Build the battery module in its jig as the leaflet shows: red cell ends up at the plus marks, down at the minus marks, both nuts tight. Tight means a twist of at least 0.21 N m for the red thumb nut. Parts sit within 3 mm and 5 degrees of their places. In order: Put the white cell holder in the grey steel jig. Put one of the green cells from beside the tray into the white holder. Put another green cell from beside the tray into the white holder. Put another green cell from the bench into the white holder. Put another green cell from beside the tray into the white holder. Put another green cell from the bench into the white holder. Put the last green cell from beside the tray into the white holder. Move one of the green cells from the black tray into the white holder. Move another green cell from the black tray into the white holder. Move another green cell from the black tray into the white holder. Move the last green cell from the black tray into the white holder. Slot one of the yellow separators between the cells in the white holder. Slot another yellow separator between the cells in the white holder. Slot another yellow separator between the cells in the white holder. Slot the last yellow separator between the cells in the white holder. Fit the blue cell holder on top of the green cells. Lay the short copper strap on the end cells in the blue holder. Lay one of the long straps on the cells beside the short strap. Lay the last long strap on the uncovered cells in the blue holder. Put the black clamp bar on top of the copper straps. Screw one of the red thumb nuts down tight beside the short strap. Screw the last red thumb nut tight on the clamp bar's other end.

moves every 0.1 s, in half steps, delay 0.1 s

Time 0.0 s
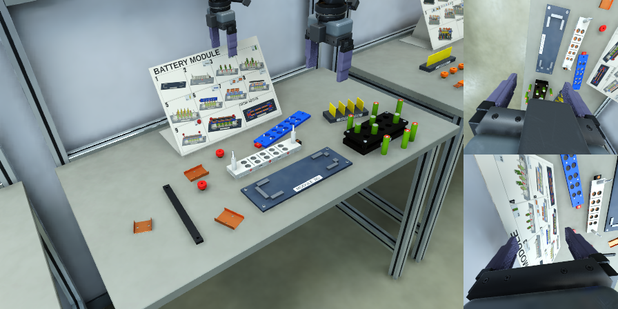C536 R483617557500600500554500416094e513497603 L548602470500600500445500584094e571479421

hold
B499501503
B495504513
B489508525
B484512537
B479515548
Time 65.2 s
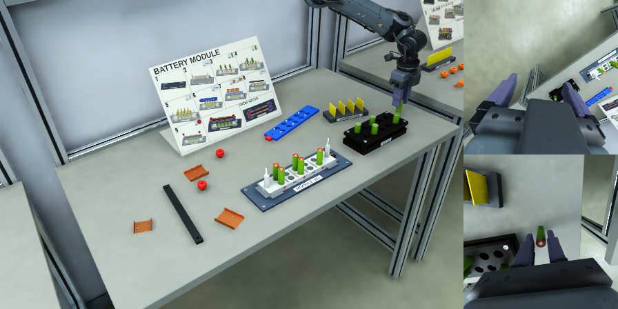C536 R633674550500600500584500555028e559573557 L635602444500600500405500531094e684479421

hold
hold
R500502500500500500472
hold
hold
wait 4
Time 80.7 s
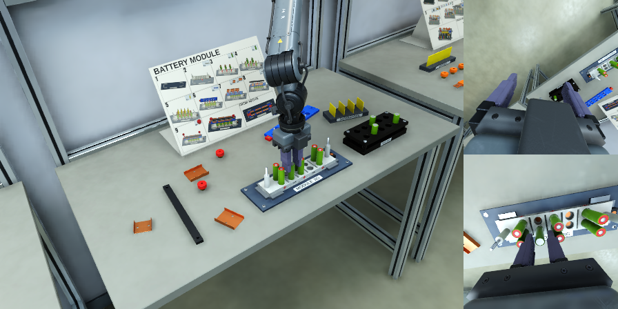C536 R529669466502600500583499556028e533551522 L635602444500600500405500531094e683479421

R545470527
R565478542500502500500
R580482550
R589484554500500500500
R589486554
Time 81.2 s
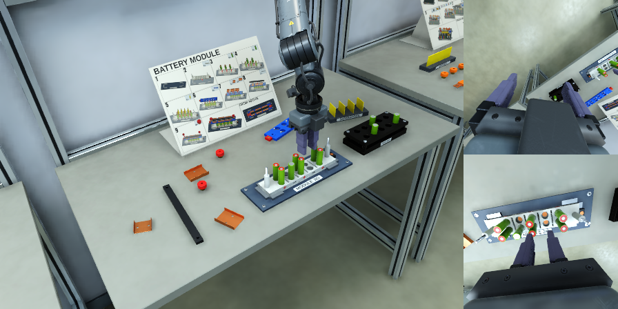C536 R542660474501600500584499555028e530545532 L635602444500600500405500531094e683479421

R590490556
R590492556
R592494555500500500500
R592494555
R591494558
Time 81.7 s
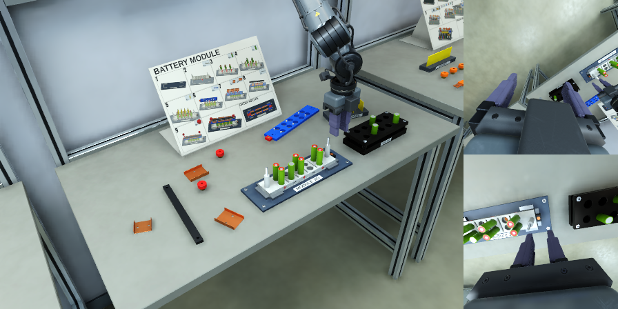C536 R568657490501600500583500555028e530543539 L635602444500600500405500531094e683479421

R590494556
R589494554
R582498549e513526505
R564504540
R544514525
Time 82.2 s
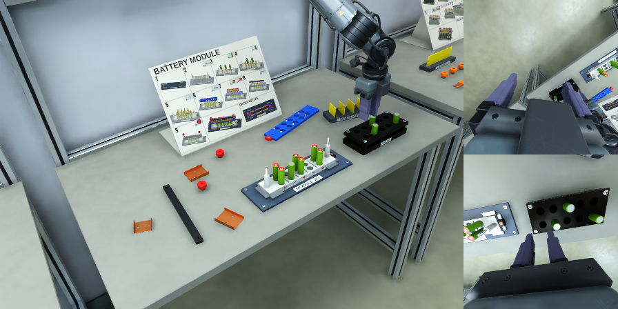C536 R592656505501600500583500555028e533548542 L635602445500600500405500531094e683479421

R524526517
R511528508500500500500
R504520503
R502512499
R499508498
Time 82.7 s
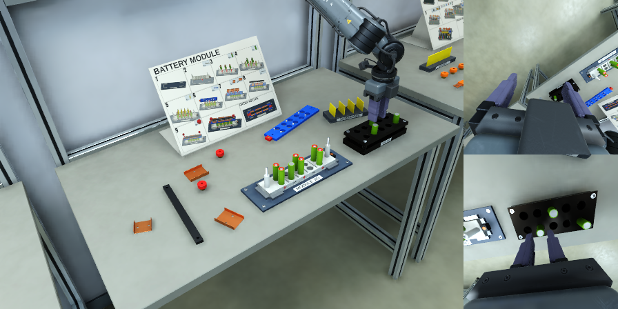C536 R599662509500600500583500555028e536554543 L635602444500600500405500531094e684479421

hold
R500502500
hold
hold
hold
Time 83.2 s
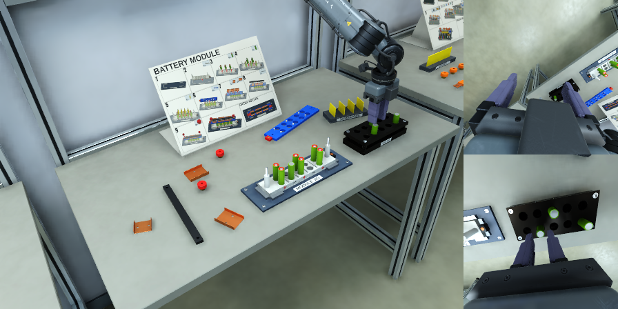C536 R599663509501600500584500555028e537554543 L635602444500600500405500531094e684479421

R498514501
R498528501
R500534500
R500532500
R500524500
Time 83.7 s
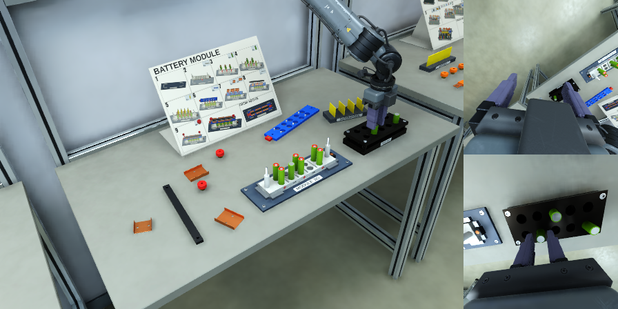C536 R599669509501600500584500555028e538557543 L635602444500600500405500531094e684479421

R500516500
hold
hold
hold
R500502500500500500472
hold
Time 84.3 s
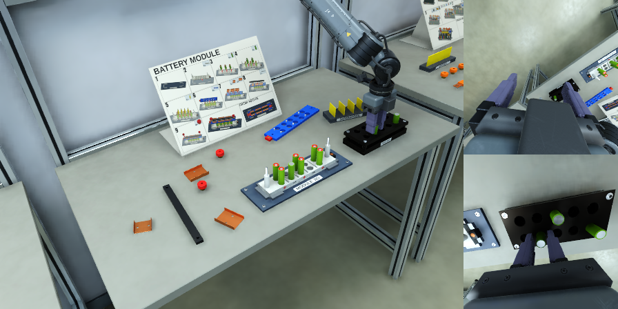C536 R599672509501600500584500555028e539559543 L635602444500600500405500531094e684479421

hold
hold
hold
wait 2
R500498500
R500482500
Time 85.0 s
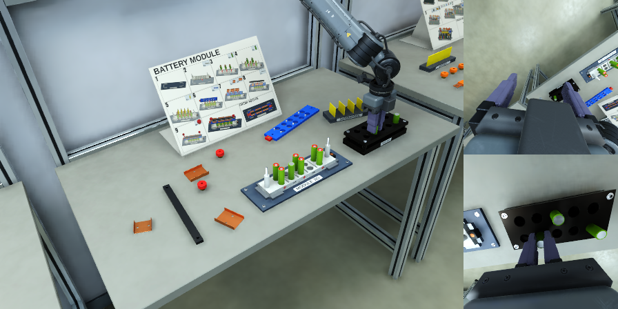C536 R599672509501600500584500555017e540559543 L635602444500600500405500531094e684479421

R500464500
R497446499
R494436496
R481444489
R467460478
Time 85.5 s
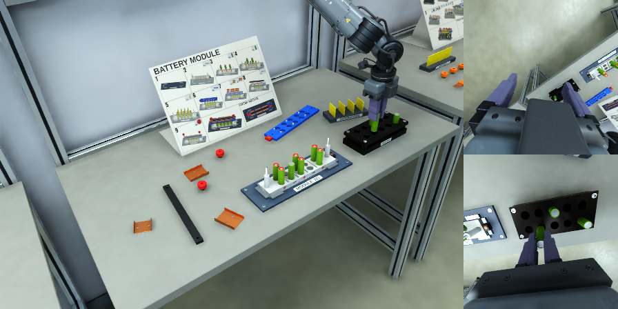C536 R598659509501600500583500555017e536553544 L635602444500600500405500531094e684479421

R445472465
R424480455
R412482448
R411482446
R411482446
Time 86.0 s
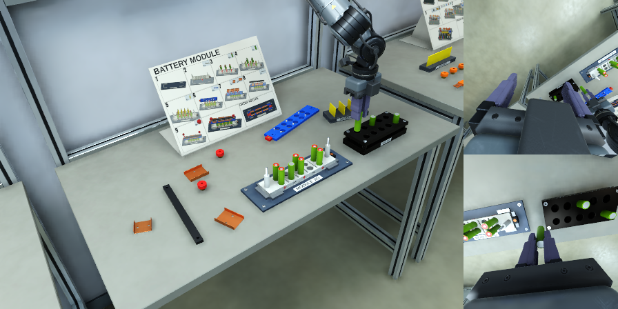C536 R579652497501600500584500555017e531543542 L635602444500600500405500531094e684479421

R411484446
R411490446
R411502446
R414516449e498504479
R426530454e503516474
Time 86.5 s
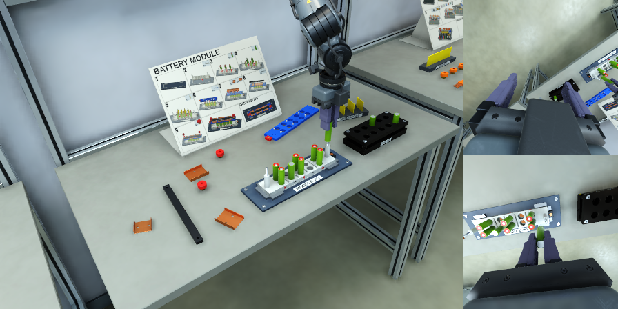C536 R554650482501600500584499555017e528538539 L635602444500600500405500531094e684479421

R446542467
R467548478
R484546490
R495540498
R498530501
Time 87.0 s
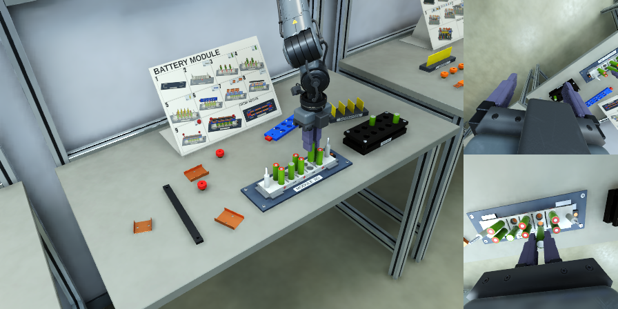C536 R543662475501600500584499555017e530545532 L635602444500600500405500531094e683479421

R500518500
R500508500
R501506502
hold
R500500500
